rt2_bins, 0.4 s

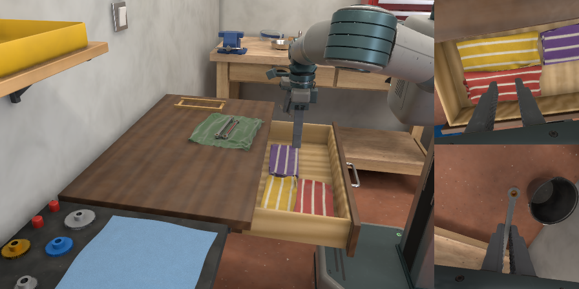R 469 -475 714, 17 -17 -97, 94 32 11, 9. L 427 229 881, -3 2 -100, -1 -100 -2, 30. Base. Camera 461 1190 1333, 19 -88 -45, -98 -21 1

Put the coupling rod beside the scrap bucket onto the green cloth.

0 131 136 171 125 128 123 245 128 128 128 128 128 128 194 128 128 128
